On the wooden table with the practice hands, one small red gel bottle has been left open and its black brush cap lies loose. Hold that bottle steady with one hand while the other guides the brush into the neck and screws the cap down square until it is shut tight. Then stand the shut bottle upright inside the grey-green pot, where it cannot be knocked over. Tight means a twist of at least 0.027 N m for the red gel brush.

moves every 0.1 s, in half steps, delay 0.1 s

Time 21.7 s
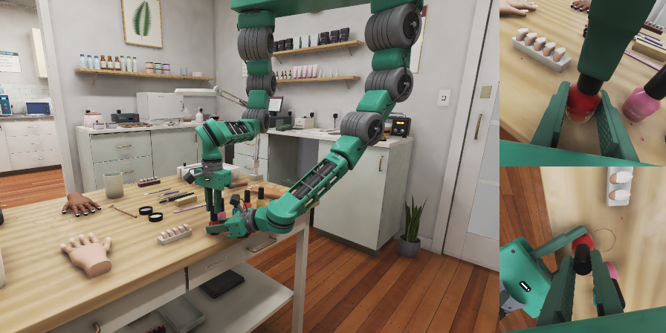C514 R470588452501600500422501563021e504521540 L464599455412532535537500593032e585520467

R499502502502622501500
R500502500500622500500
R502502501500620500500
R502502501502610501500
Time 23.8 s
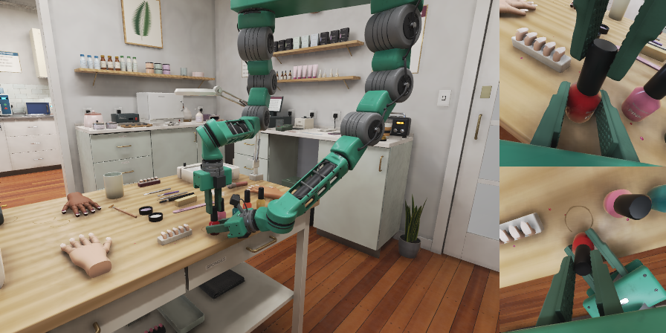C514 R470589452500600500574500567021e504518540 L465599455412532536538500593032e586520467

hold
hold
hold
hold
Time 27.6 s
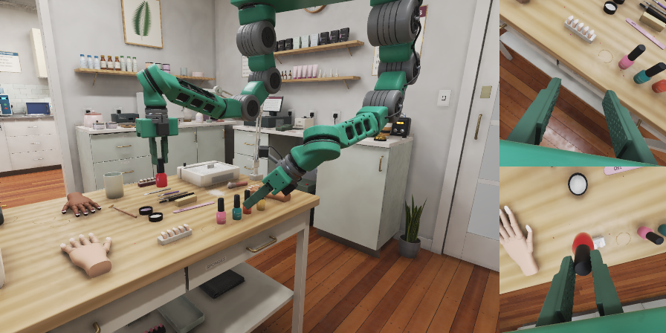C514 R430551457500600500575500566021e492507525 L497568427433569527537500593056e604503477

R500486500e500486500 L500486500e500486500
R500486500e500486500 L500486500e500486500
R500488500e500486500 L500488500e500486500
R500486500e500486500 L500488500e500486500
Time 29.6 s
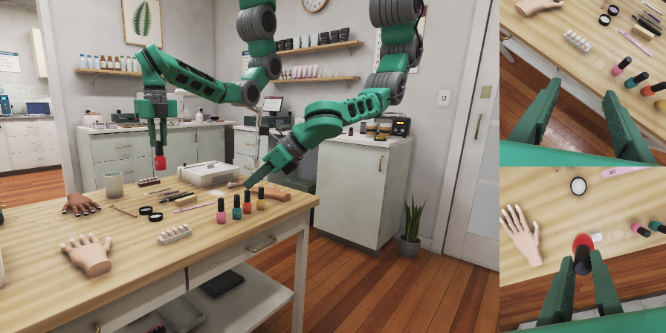C514 R430537457500600500575500566021e492493525 L497554428433569527537500593056e604490477

R500490500e500488503 L500488500e500488500
R500486500e500488500 L500486500e500488500
R500488500e500488500 L500490500e498488499
R500486500e500488500 L500486500e500488500
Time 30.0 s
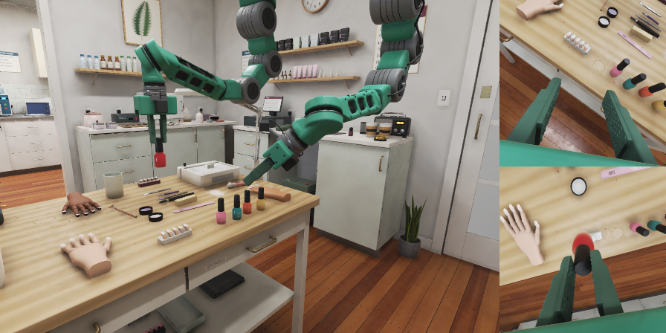C514 R430535457500600500575500566021e492491525 L497552428433569527537500593056e604488477

R500488500e500488500 L498488499e498488499
R500486500e500488500 L500486500e500488500
R500488500e500488500 L500488500e500488500
R500490500e500488500 L500490500e500488500
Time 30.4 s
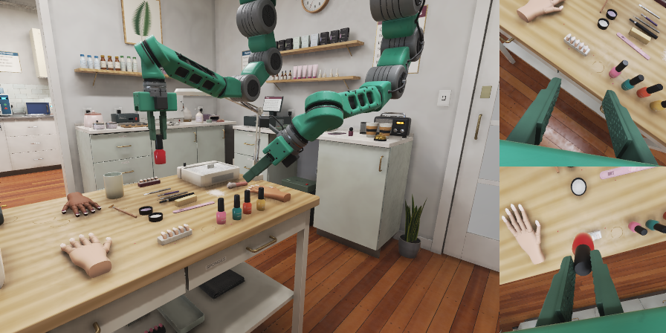C514 R430532457500600500575500566021e492489525 L497549428433569527537500593056e604485477

R500488500e500488500 L500490500e500488500
R500488500e500488500 L500490500e500488500
R498486499e500488500 L500486500e500488500
R500488500e500488500 L500488500e500488500
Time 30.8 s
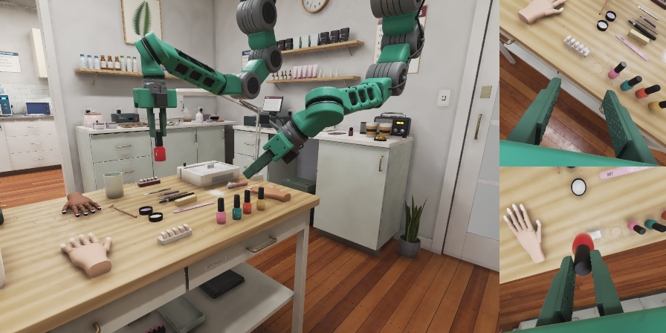C514 R430530457500600500575500566021e492486525 L497547428433569527537500593056e604483477

R500486500e500488500 L500486500e500488500
R500488500e500488500 L500490500e500488500
R500486500e500488500 L500486500e500488500
R500488500e500488500 L500488500e500488500
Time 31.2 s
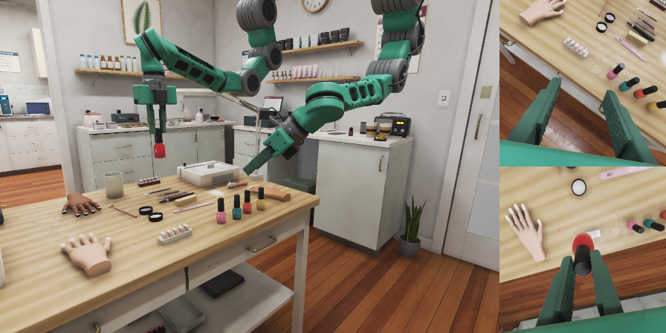C514 R430528457500600500575500566021e492484525 L497545428433569527537500593056e604480477

R500486500e500488500 L500486500e500488500
R500488500e500488500 L500490500e500488500
R500490500e500488500 L500490500e498490499
R500488500e500488500 L500488500e500490500
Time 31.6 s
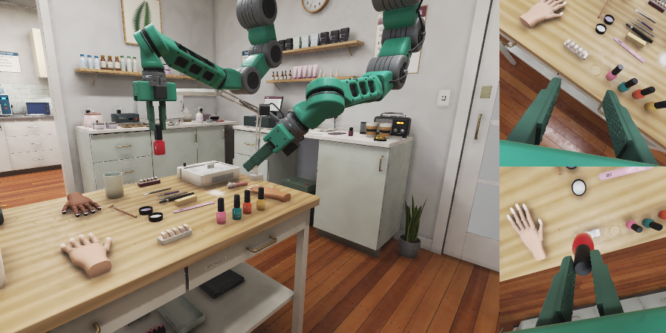C514 R430525457500600500575500566021e492482525 L497542428433569527537500593056e604478477

R500488500e500488500 L500488500e500490500
R500486500e500488500 L500488500e500488500
R500490500e500488500 L500490500e500488497
R500488500e500488500 L500488500e500486500
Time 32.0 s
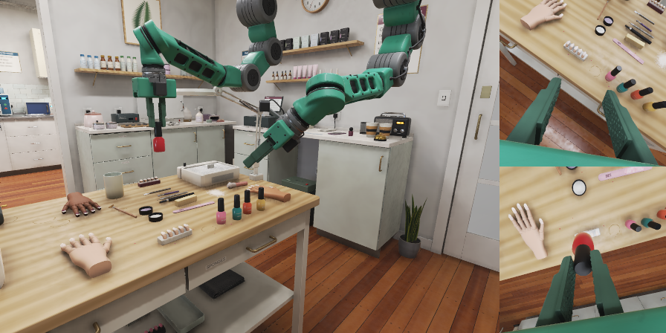C514 R430523457500600500575500566021e492479525 L497540428433569527537500593056e604476477

R500488500e500488500 L500488500e498488499
R498486499e500488500 L500486500e500488500
R500488500e500488500 L500490500e500490500
R500488500e500488500 L500488500e500488500
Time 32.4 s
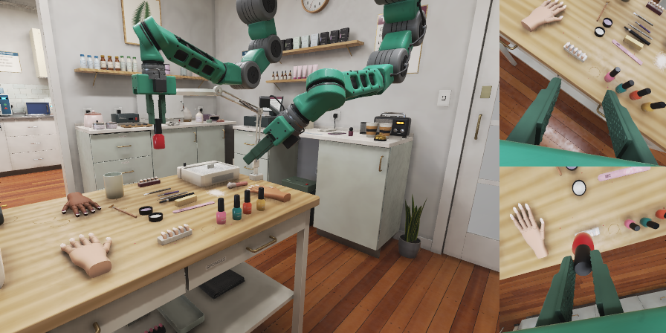C514 R430521457500600500575500566021e492477525 L497538428433569527537500593056e604474477

R500486500e500488500 L500488500e500488500
R500488500e500488500 L500488500e500488500
R500486500e500488500 L500488500e500488500
R500490500e500488500 L500490500e500488497
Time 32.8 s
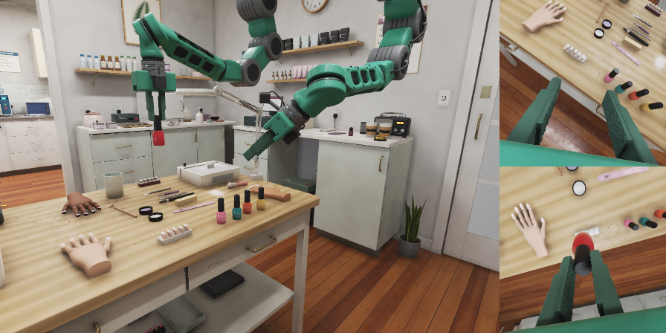C514 R430518457500600500575500566021e492475525 L497536428433569527537500593056e604471477

R500488500e500488500 L498488499e500488497
R500488500e500488500 L498488499e500488500
R500488500e500488500 L500488500e500488500
R500488500e500488500 L502488501e500488500
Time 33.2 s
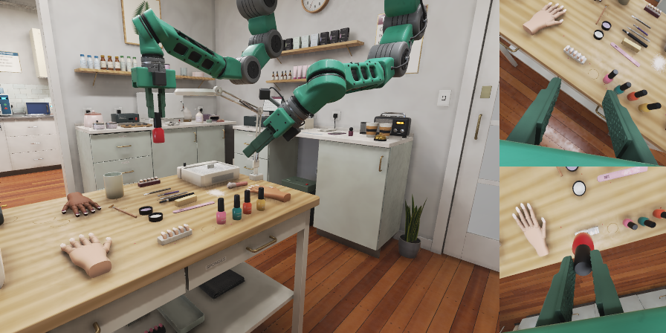C514 R430516457500600500575500566021e492472525 L497533427433569527537500593056e604469477

R500488500e500488500 L500488500e500488500
R498486499e500488500 L500486500e500488500
R498486499e500488500 L500486500e500488500
R500488500e500488500 L500490500e500490500
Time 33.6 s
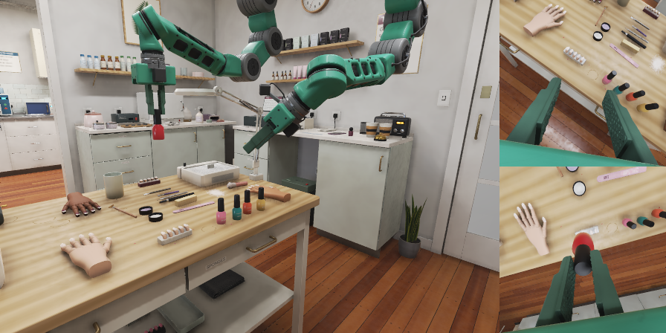C514 R430514457500600500575500566021e492470525 L497531428433569527537500593056e604467477

R500490500e500490503 L500490500e500490500
R500488500e500490500 L500490500e500490500
R500490500e500490500 L500490500e500490500
R500490500e500490500 L500490500e500490500
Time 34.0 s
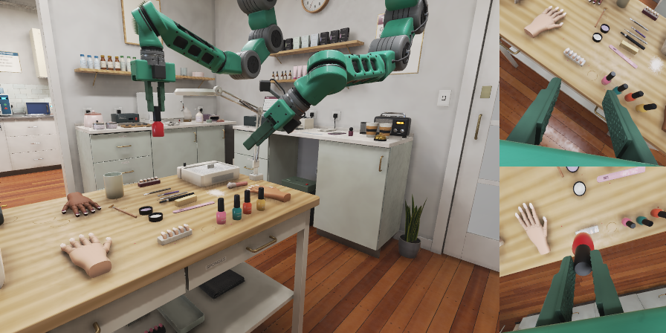C514 R430512457500600500575500566021e492468525 L497529428433569527537500593056e604464477

R500490500e500490500 L499490502e500490500
R500488500e500490500 L500488500e500490500
R500488500e500490500 L500490500e500490500
R500490500e500490500 L500490500e500490497
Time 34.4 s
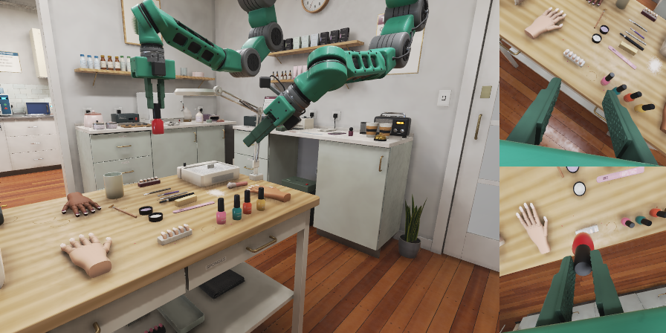C514 R430510457500600500575500566021e492466525 L497527428433569527537500593056e604463477

R500490500e500490500 L500490500e500490497
R500490500e500490500 L500490500e498490499
R500490500e500490500 L500490500e500490500
R500490500e500490500 L500490500e500490500
